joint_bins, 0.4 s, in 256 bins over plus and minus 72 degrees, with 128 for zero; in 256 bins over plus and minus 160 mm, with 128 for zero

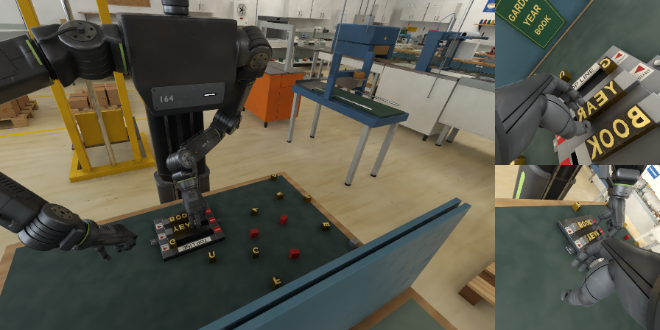R joints 55 74 -109 112 106 -38 -96, 248 -261 926, 0 -1 -100, -35 94 -1, 38, tips 13 14 105, 20 64 105, 6 65 105, -8 34 56, -18 33 50. L joints -30 1 -54 106 -57 -67 58, 202 -47 893, 1 5 -100, -100 0 -1, 23, tips 11 -21 104, 20 -56 105, 5 -57 106, -8 -36 47, -18 -35 43. Torso joints 924. Base. Camera 751 -171 1474, -73 42 -54, 46 88 5

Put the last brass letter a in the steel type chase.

119 109 131 141 57 142 224 121 128 128 128 128 128 128 128 128 128 128 128 128 128 128 128 136 147 133 150 156 127 102 118 129 132 128 128 123 128 128 123 128 128 128 131 128 129 131 127 128 128 128
